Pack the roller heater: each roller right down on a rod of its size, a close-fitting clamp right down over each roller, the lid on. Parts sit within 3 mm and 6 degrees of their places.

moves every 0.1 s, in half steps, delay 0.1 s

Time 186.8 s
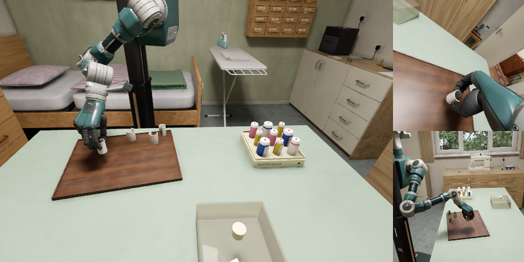C533 R422596386498600500489499401022t515529624i524566625m507565625r490540560l479540554e382558481

R600454520500480500500t501511497m499494498l500501498e509508445
R608470521500480500500e537540446
R612482524502480500500i499495499r500501499l500501498e547546445
R614488524502480500500
R612494524500480500500r499501499
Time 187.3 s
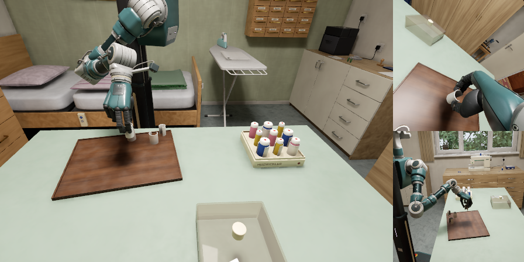C533 R447584391499600499507500400021t515529624i524566625m506565625r490541557l478541552e387563468

R612498524500478500500e539518426
R614500524500478498500e538506416
R614500524500480498500i499494498r500502499e549506415
R612500524500480500500
R612498524500480500500
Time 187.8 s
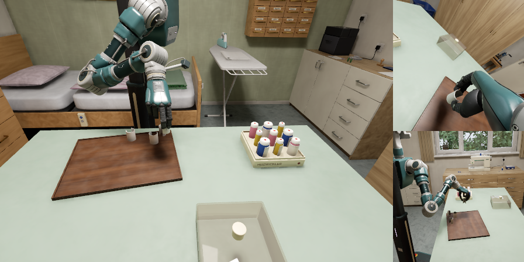C533 R477584397499600499526499403021t515529624i524566625m506565625r490542556l478542551e398567448

R612498524502478500500
R614498526502478498500
R614500526500480498500
R612500526500480498500
R612498526500480498500
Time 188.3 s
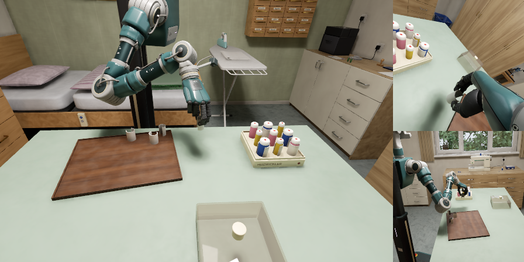C533 R506584404498600499543500410021t515529624i524566625m506565625r490543556l478542550e420570431

R612498526500478498500
R612498526500478498500
R610498525500478498500
R609498527500480498500
R611498528500480498500
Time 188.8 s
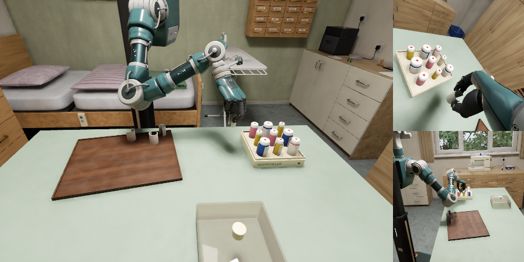C533 R535584410498600499559500419021t515529624i524566625m506565625r490543556l478542550e446571425

R611500528502478498500
R611498528502478498500
R609498527500478498500
R606498527500480498500
R596500526500482496500
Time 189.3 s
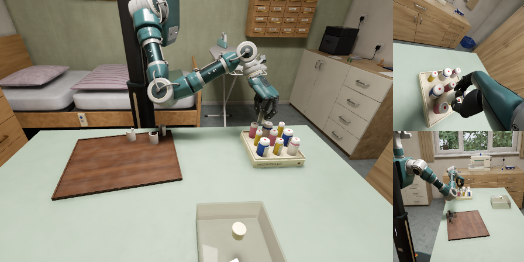C533 R564584416498600499573501432021t515529624i524566625m506565625r490543556l478542550e471569427

R584500524500484496500t500511497
R566500520500488498500
R548498516500492498500
R525500509500494498500
R507500505500498498500t500507498i500497499m500496498
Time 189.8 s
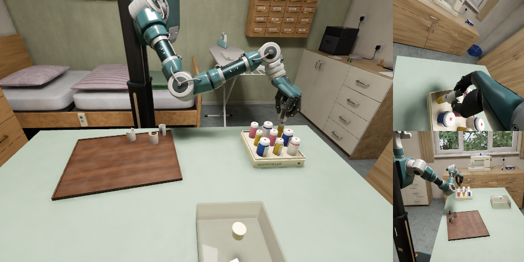C533 R585584420498600498581501441021t515529624i524566625m506565625r490543556l478542550e488565432

hold
R498498504l500500501
Rt500508498
hold
R498498504
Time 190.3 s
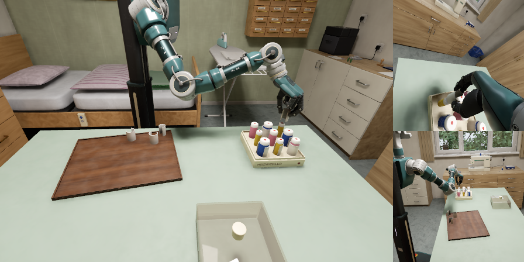C533 R586584421499600499581500442022t514529624i524566625m506565625r490544556l478542551e488564432

R495498505
hold
hold
hold
R498510502e495498495
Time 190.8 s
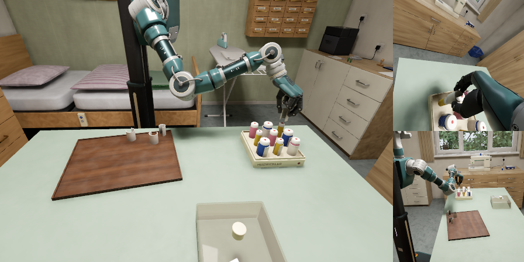C533 R585584421499600499581500442022t514529624i524566625m506565625r490544556l478542551e488565433

R496522502
R496524502
R498522504
R500524504t502508498i499497500r500499500
R500534502
